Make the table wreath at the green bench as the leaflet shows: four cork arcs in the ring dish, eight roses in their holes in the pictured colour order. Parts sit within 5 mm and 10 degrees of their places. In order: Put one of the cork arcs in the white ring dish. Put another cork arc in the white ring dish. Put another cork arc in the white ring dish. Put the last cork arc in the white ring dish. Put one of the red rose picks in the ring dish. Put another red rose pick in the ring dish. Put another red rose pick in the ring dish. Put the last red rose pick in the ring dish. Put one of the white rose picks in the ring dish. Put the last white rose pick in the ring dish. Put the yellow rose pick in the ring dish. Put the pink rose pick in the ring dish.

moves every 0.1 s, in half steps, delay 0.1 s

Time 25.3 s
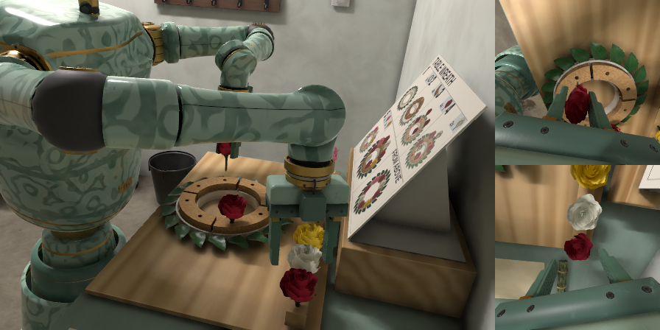C526 R524603371501599489599500511070e456541354 L492606471495599490580498440033e508550548

hold
hold
L498500500
hold
R500510500 L500506500
R500532500 L502516500500500502500
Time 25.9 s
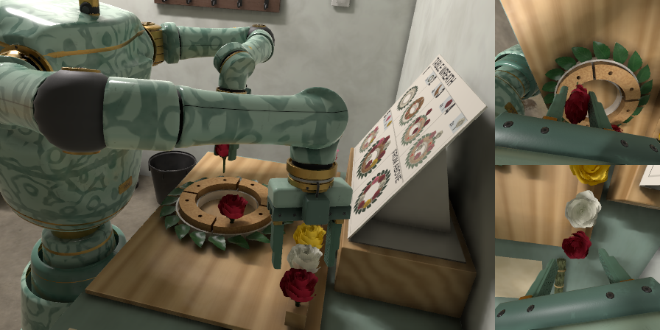C526 R525604370501599488599500513070e456541355 L491607471494599490580499440033e508551547

R500550500500500498500 L504524500
R500558502 L502528500
R500552502 L500532500
R500542500 L498538500
R498530500 L498536500
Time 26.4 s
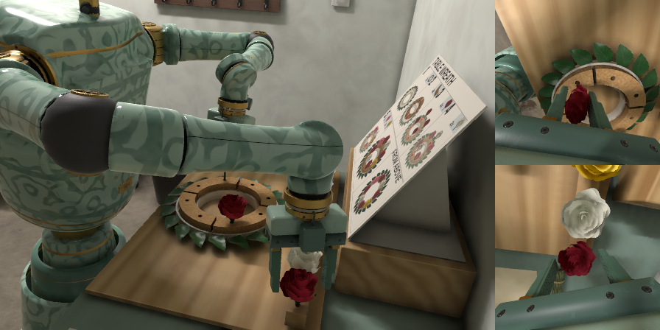C526 R525616370502599488599500513070e457548354 L492614471493599490580499440033e508556547

R498516500 L500526500
R500506500 L500514502
L498506502
R498500502
hold
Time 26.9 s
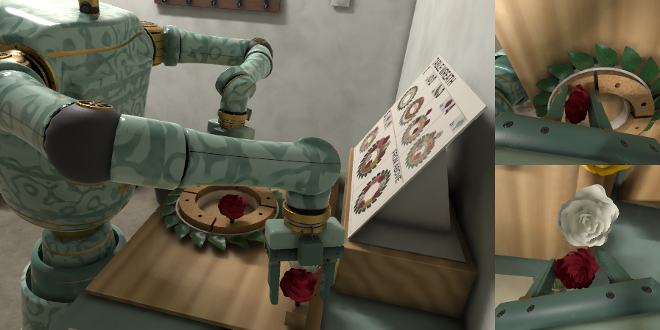C526 R525621370502599488599499513070e457551355 L492620471493599489580499440033e508561547

R500500500500500500461 L498502502502500500537
R500498500
hold
hold
R498486500 L500480500
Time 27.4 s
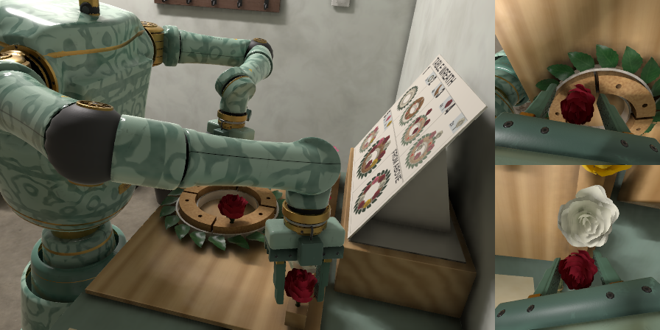C526 R525621370502599488599500513050e457551355 L492620471493599490580500440070e508561547

R498462500 L500450500
R498432502 L500422500
R496410504 L500406498
R484408520 L518416486
R465424546500500502496e487464494 L546446467
